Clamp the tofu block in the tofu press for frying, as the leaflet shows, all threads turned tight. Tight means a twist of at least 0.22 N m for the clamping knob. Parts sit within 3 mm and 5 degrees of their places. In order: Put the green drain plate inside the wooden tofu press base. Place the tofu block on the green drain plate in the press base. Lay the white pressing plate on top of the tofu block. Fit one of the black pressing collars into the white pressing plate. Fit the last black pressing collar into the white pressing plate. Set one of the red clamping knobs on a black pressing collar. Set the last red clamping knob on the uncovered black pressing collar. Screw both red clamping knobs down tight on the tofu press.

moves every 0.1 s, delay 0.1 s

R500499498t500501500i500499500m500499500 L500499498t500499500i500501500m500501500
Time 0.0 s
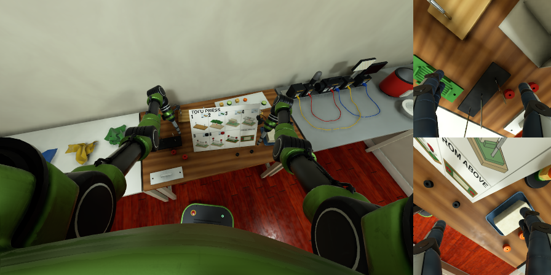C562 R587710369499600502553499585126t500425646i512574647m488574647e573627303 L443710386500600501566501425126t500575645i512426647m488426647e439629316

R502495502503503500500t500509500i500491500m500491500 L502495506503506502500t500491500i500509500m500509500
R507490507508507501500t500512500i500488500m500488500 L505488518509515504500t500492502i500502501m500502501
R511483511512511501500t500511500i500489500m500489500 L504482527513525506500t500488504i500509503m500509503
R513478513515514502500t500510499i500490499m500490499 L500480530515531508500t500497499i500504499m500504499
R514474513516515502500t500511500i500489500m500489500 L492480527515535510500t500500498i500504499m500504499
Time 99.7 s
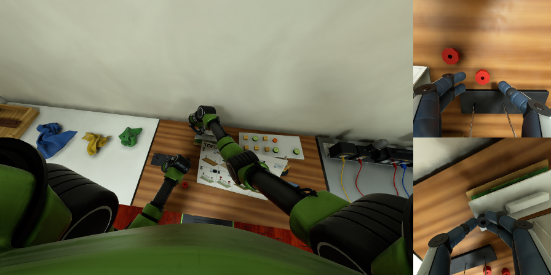C562 R484713376503600498589496455012t500484645i512514646m488514646e532636292 L452723310500600500403500524057t500537645i512464646m488464646e435652228

R500510499
R500509499
hold
hold
R501499499
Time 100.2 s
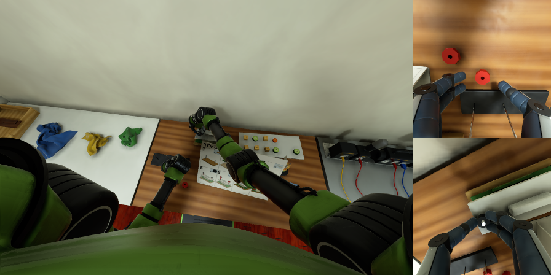C562 R484716376503600498589496455012t500484645i512514646m488514646e531635293 L452723310500600500403500524057t500537645i512464646m488464646e435652228

hold
Rt500505499i500496499m500495499 L501501499t500496500i500504500m500504500
Rt500502500i500499500m500498500 L500511503t500495500i500505500m500505500
Rt500499500i500501500m500501500 L500522506500501499500
Rt500498500i500502500m500502500 L499528505t500495500i500505500m500505500
R501497499t500497499i500503499m500503499 L500527502t500496500i500505500m500505500
R502486499502499500500t500496500i500504500m500504500 L500518500t500496500
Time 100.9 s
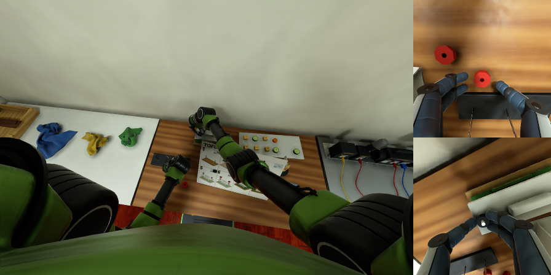C562 R484716376503600498589496455016t500482645i512515646m488516646e531635293 L451731312501600500403501524046t500532645i512469646m488469646e437653230

R504474500504498501500t500488500i500513500m500513500 L501508499t500496500i500505500m500505500
R510469500509496502500t500488501i500514501m500514501 Lt500496500i500504500m500505500
R518469502513493503500t500490500 Lt500496500i500504500
R528473501517491503500 Lt500496500i500504500m500505500
R535474501519491503500 Lt500496500i500504500m500504500
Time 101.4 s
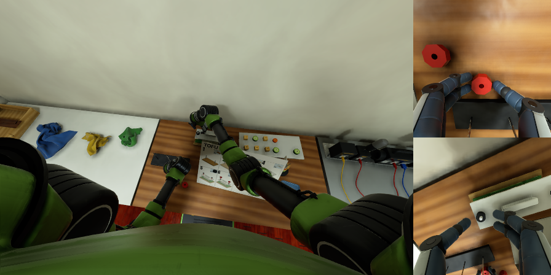C562 R488705378500599510592504461043t500469646i512529646m488529647e538643283 L451734312501600500403501524034t500526645i512475646m488476646e437653231

R542477500521492503500 Lt500496500i500504500m500504500
R547478499521492502500 Lt500501500i500504500m500499500
R553480498521492501500 Lt500499500i500500501m500501500
R558481496521493499500 Lt500492497i500505498m500507498
R562482495520494498500 Lt500483494i500510496m500513496
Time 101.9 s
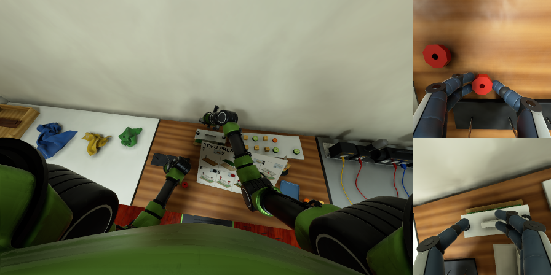C562 R508695379494591540596517477045t500468645i512530647m488531647e549652266 L451734312501600500403501524030t500525645i512478647m488477647e437653231

R563483494518495497500 Lt500487496i500509497m500510497
R563485493515495496500 Lt500488496i500510497m500510497
R564487492513496495500 Lt500487496i500511497m500512496
R564488491511496495500
R564489491509497494500
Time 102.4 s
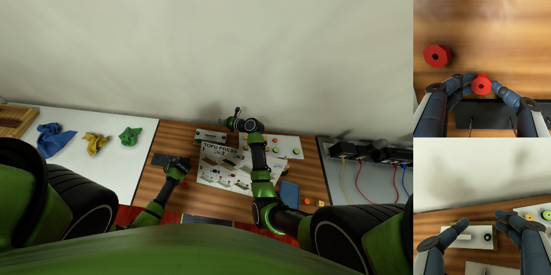C562 R536688377494579562598516489045t500468645i512530647m488531647e555655253 L451734312501600500403501524026t500522644i512479646m488479646e437653231

R563490491507497494500 Lt500486495
R563491490506497494500 Li500512496m500513496
R564491489505496494500 Lt500485495
R564491489504496494500
R564491489503496495500 Li500513496m500514496
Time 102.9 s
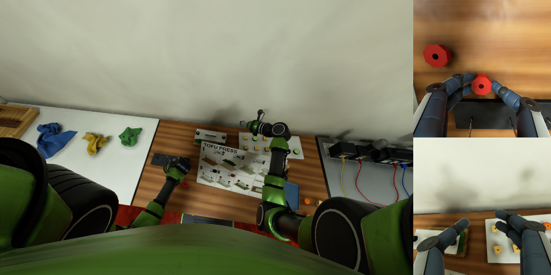C562 R565683373496572569600509496045t500468645i512531647m488531647e559655252 L451734312501600500403501524026t500522644i512479646m488479646e437653231

R563492488502496495500 Lt500484494
R562492487502496495500 Li500514495m500514495
R558492487502497496500 Lm500515495
R550492489502497497500
R539494491501497497500 Lt500483494
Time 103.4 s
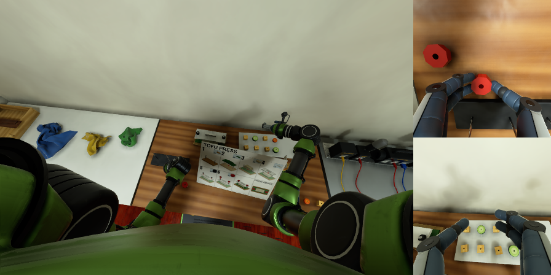C562 R593680368496569572600502503045t500468645i512531647m488531647e566653257 L451734312501600500403500524026t500522644i512479646m488479646e436653231

R524496494 Lt500482494i500515495
Lm500516495
Lt500482493m500516494
hold
hold
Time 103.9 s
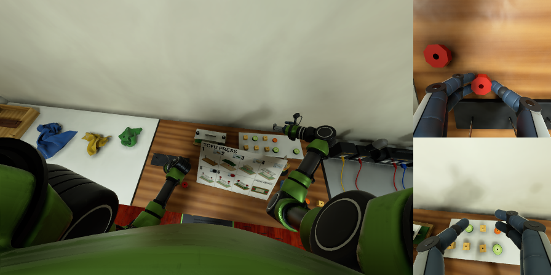C562 R601679366496569572600500505045t500468645i512531647m488531647e569653258 L451734312500600500403500524025t500521644i512479646m488479646e436653231

hold
hold
R498499499
hold
hold
hold
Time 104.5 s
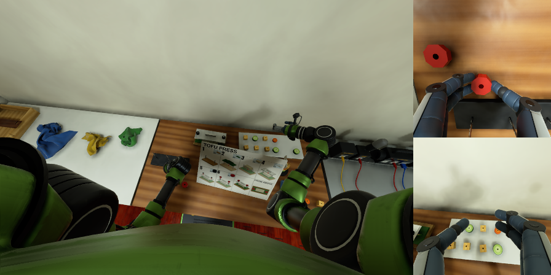C562 R601679366496569572600500505045t500468645i512531647m488531647e568653258 L451734312500600500403500524025t500521644i512479646m488479646e436653231

L500487499
L501475500501497498500
R500499499501500500500 L506470501503490494500
L511473502506483490500
L517475503507477487500
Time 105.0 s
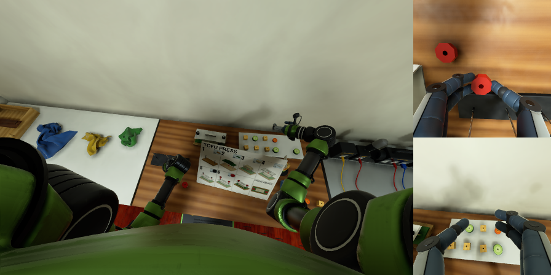C562 R601679366496569573600500505045t500468645i512531647m488531647e568653258 L453726312505600503402504518025t500521644i512479646m488479646e436653229

L520474505508475485500
L523473508508473483500
L524472510508473483500
L524471513507473482500
L523470516507473482500
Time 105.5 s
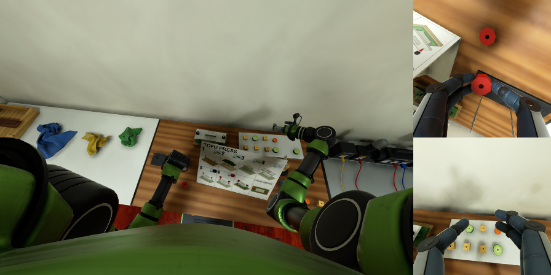C562 R601679366496568573600500505045t500468645i512531647m488531647e568653258 L463715316524595521406528480025t500521644i512479646m488479646e436652228

L522469521506473483500
L520469524506473483500
L519469529505472483500
L517469532505472483500
L516470536503472483500
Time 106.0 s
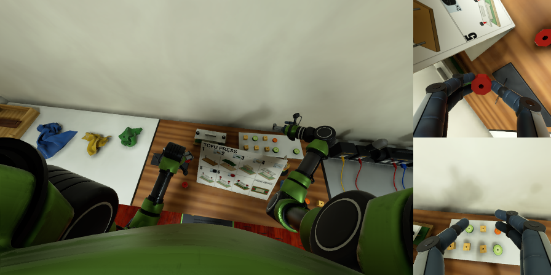C562 R601679366496568573600500505045t500468645i512531647m488531647e568653258 L473701328534584542433553448025t500521644i512479646m488479646e438654233

L515471538502472483500
L515472541501472483500
L515473543500472483500
L515475545498472483500
L516479545495472483500
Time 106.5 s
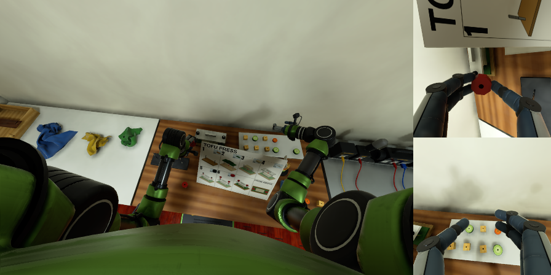C562 R601679366496568573600500505045t500468645i512531647m488531647e568653258 L480688346532574559476566429025t500521644i512479646m488479646e443656247

L518483544493472485500
L521489541490473486500
L526495536487473488500
L530501530484473490500
L534508521482474492500
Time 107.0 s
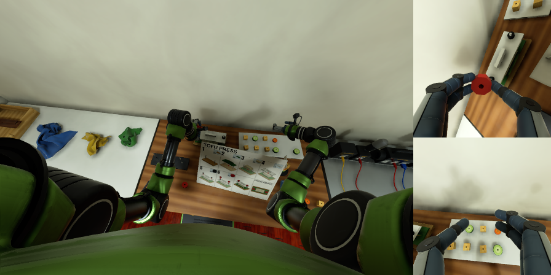C562 R601679366496568573600500505045t500468645i512531647m488531647e568653258 L490683365522577560523555420025t500521644i512479646m488479646e450654269

L536514513481474493500
R499499499 L539519506480475495500
L540522501480475496500
L539524497479475497500
L538525494479475498500
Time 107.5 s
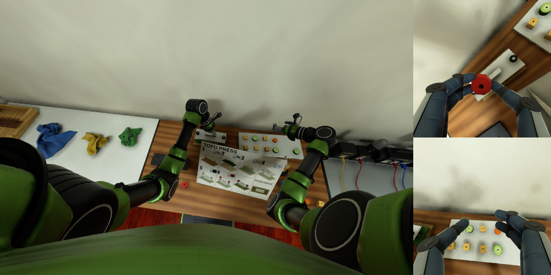C562 R600679366496568573600500505045t500468645i512531647m488531647e568653257 L507691370508591540559528424025t500521644i512479646m488479646e459648283

L536525493479476498500t500483494i500516494
L533525492479476499500
L526522492481478499500
L520518493484481500500
L513513494488486500500
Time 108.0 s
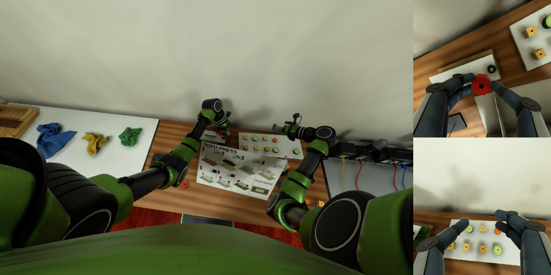C562 R600679366496568573600500505045t500468645i512531647m488531647e568653257 L521702366500599510584505446025t500522644i512480646m488479646e467642294

L508509496492490500500
L503504497495495499500
hold
L499499499
hold
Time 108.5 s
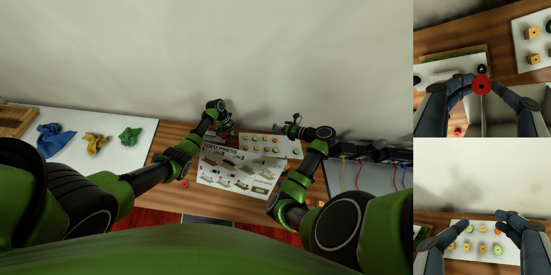C562 R600679366496568573600500505045t500468645i512531647m488531647e568653257 L525706365500600499589500455025t500522644i512480646m488479646e469640297

hold
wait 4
L498499498
hold
hold
hold
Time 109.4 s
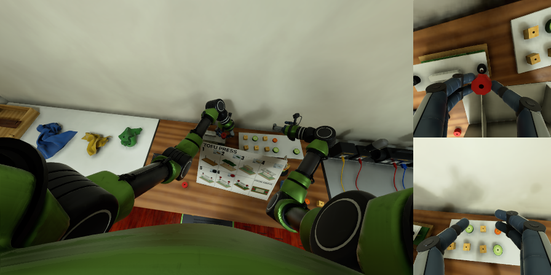C562 R600679366496568573600500505045t500468645i512531647m488531647e568653257 L525706365500600500589500455025t500522644i512480646m488479646e469640297

L501503505501500502500
L503507509502500503500
L503509509
L501509504
L499507500
L498505498
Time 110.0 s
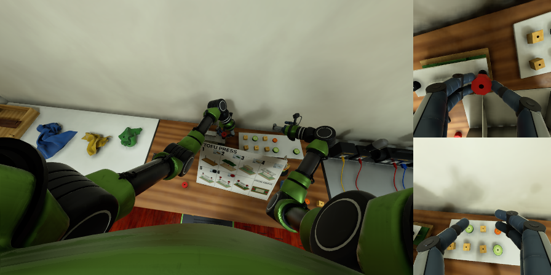C562 R600679366496568573600500505045t500468645i512531647m488531647e568653257 L526709368497600501589503455025t500522644i512480646m488479646e471637300

L498504498
L499503499
L499503499
L499503499
hold
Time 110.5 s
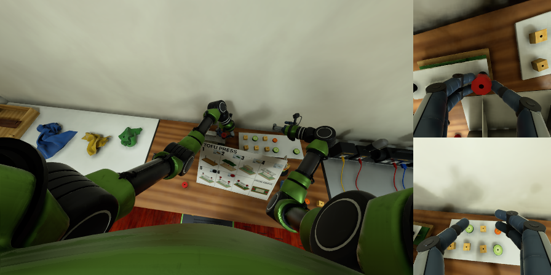C562 R600679366496568573600500505045t500468645i512531647m488531647e568653257 L526711368497600501589503455025t500522644i512480646m488480646e471637300

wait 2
Lt500491498i500508498m500508498
Lt500499500i500501500m500500501
Lt500501500i500498500m500498500
L498499499t500502500i500497500m500497500
L497488498501499499500t500503500i500496500m500496500
L494476497502498498500t500508500i500491500m500491500
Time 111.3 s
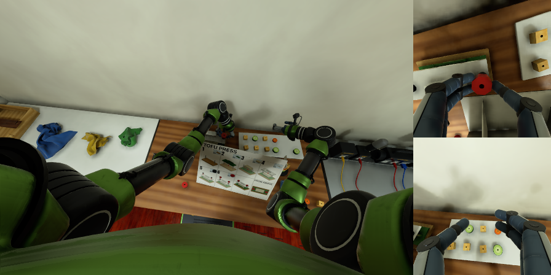C562 R600679366496568573600500505045t500468645i512531647m488531647e568653257 L525711368497600501589503455030t500525645i512477646m488477646e471637300

L487469494506495494500t500518500i500484500m500484500
L479468490509493490500t500515500
L472468485512491487500t500509500m500490500
L470465482513490486500
L468463480513489487500
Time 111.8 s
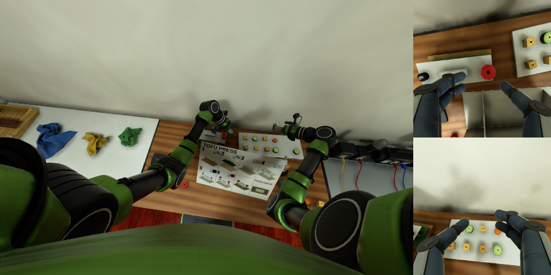C562 R600679365496568573600500505045t500468645i512531647m488531647e568653257 L518698364509599513593496464062t500541645i512462646m488462646e459649282

L468462478513488487500
L467462476513487487500
L466461474513487487500
L464461470513486487500
L463461467512486487500
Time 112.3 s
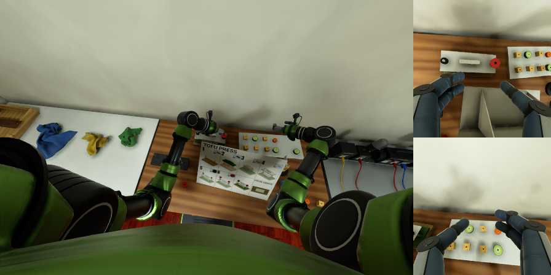C562 R600679366496568573600500505045t500468645i512531647m488531647e568653258 L505681355524590536596483480063t500540645i512461646m488461646e446655256

L463463462509484488500
L463467458507483489500
L465479452503483490500
L467493448499483492500
L471512449494483495500
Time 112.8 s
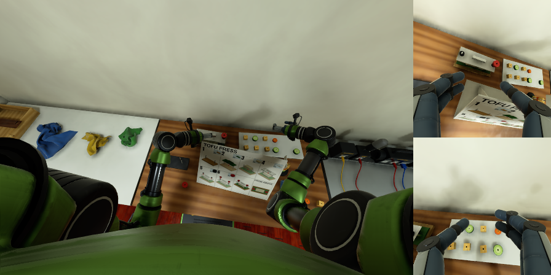C562 R601679366496568573600500505045t500468645i512531647m488531647e568653258 L489667338528581552594467501063t500540645i512461646m488461646e439652224

L474527453490484498500
L477540458487486501500
L479546463486487502500
L481550466485488503500
L482552467484489504500
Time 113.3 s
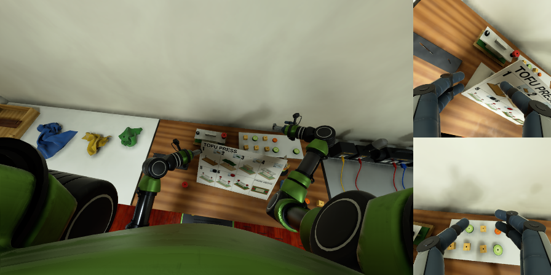C562 R601679366496568573600500505045t500468645i512531647m488531647e568653258 L478682318518589542591468528063t500540645i512461646m488461646e436643204

L483553469483490504500
L484553471483490504500
L484554472482489504500
L485553474482489505500
L487549477484490505500
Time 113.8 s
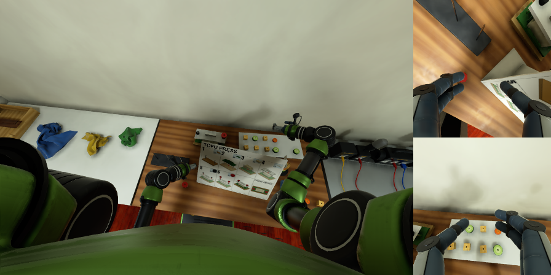C562 R601679366496568573600500505045t500468645i512531647m488531647e568653258 L470706305507598519586484549063t500540645i512461646m488461646e435641202

L489542481486492504500
L492532486489493503500
L494522491492495502500
L497512495495497501500
hold
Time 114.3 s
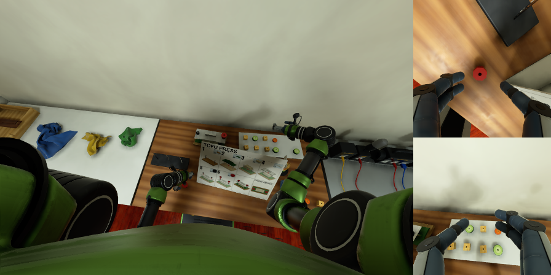C562 R601679366496568573600500505045t500468645i512531647m488531647e568653258 L466722298501600501580499560063t500540645i512461646m488461646e435643205

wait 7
L500500499
hold
hold
L500500499
hold
hold
L499512499500500501500t500496500i500504500m500504500
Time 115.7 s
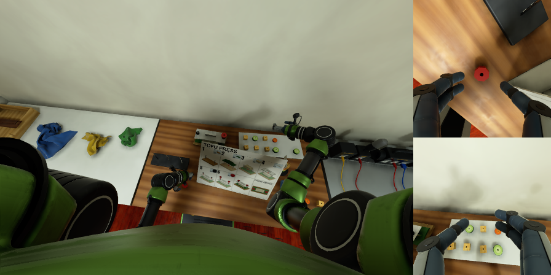C562 R601679366496568573600500505045t500468645i512531647m488531647e568653258 L466723297501600500579500561063t500540645i512461646m488461646e435643205

L499524499t500495500i500505500m500505500
L499530499
L499528500t500495500i500505500m500505500
L499518499t500495500i500504500m500505500
Li500504500m500505500
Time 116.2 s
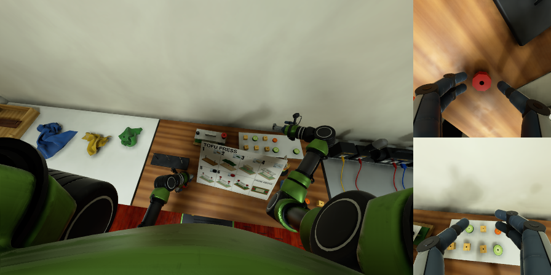C562 R601679366496568573600500505045t500468645i512531647m488531647e568653258 L466734297500600500579501561050t500534645i512467646m488467646e435645209

L500502499t500496500i500504500m500505500
L500500499t500496500i500504500m500505500
Lt500496500i500504500m500505500
Lt500496500i500504500m500505500
Lt500496500i500504500m500504500
